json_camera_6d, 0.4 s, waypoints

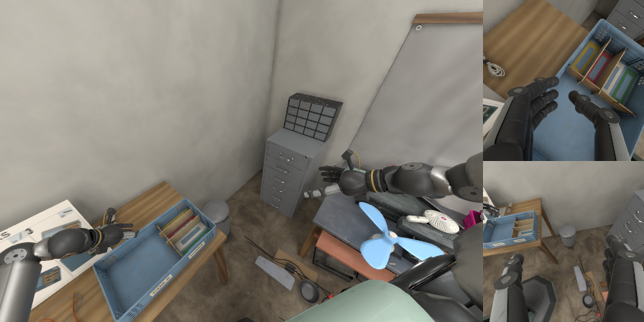R 257 76 548, -59 15 79, 70 -39 59, 126, tips 0 -75 145, 23 74 147, 0 74 147, -23 74 147. L -460 297 674, 13 28 95, 99 3 -15, 15, tips 0 17 144, 23 -16 147, 0 -16 146, -23 -16 147. Base. Camera 816, 0 -77 -64
{"right": {"position": [0.257, 0.076, 0.548], "rotation": [-0.400, -0.908, -0.124, 0.703, -0.391, 0.594], "gripper": 0.126, "thumb": [0.000, -0.075, 0.145], "index": [0.023, 0.074, 0.147], "middle": [0.000, 0.074, 0.147], "ring": [-0.023, 0.074, 0.147]}, "left": {"position": [-0.460, 0.297, 0.674], "rotation": [0.075, -0.958, 0.277, 0.988, 0.034, -0.151], "gripper": 0.015, "thumb": [0.000, 0.017, 0.144], "index": [0.023, -0.016, 0.147], "middle": [0.000, -0.016, 0.146], "ring": [-0.023, -0.016, 0.147]}, "base": [0.000, 0.000, 0.000]}

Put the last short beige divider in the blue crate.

{"right": {"position": [0.256, 0.077, 0.548], "rotation": [-0.400, -0.908, -0.125, 0.703, -0.392, 0.594], "gripper": 0.126, "thumb": [0.000, -0.075, 0.145], "index": [0.023, 0.074, 0.147], "middle": [0.000, 0.074, 0.147], "ring": [-0.023, 0.074, 0.147]}, "left": {"position": [-0.581, 0.389, 0.613], "rotation": [-0.224, -0.930, 0.292, 0.975, -0.214, 0.066], "gripper": 0.015, "thumb": [0.000, 0.018, 0.144], "index": [0.023, -0.017, 0.146], "middle": [0.000, -0.016, 0.146], "ring": [-0.023, -0.017, 0.146]}, "base": [0.000, 0.000, 0.000]}
